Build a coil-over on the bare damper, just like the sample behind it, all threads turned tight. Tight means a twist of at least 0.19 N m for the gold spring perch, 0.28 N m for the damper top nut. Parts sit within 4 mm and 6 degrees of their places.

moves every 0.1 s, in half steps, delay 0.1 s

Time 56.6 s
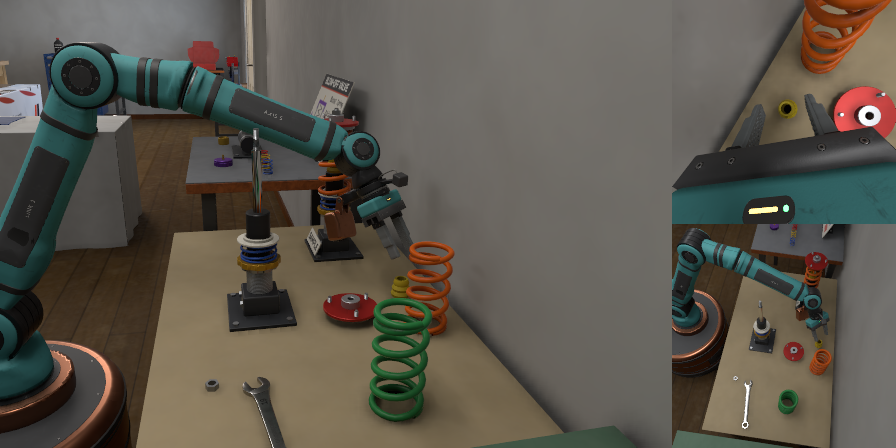C519 R542612512545584470444500417056

R500522502
hold
hold
hold
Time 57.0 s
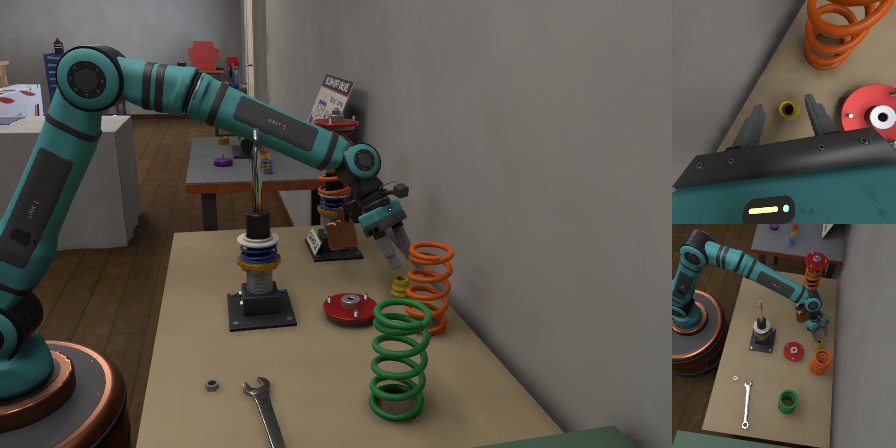C519 R542616513545584470444500417056

hold
R498522500
R498546500
R498564500
R498562502
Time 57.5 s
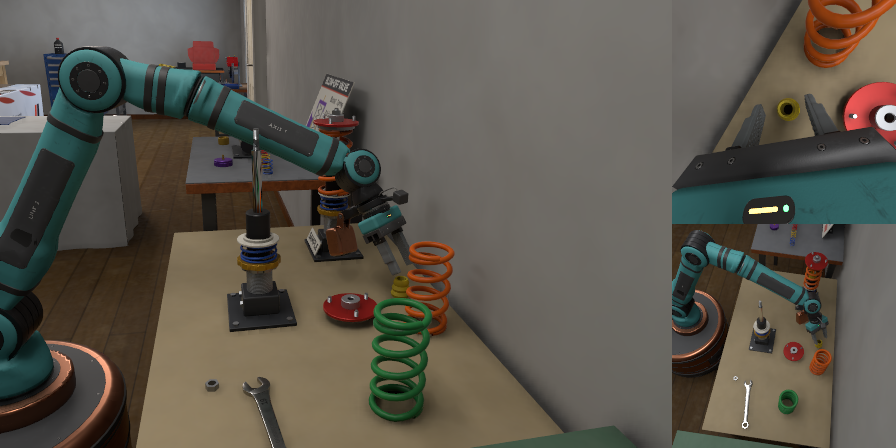C519 R542621513545584470444500417056

R496552502
R498540502
R498524500
hold
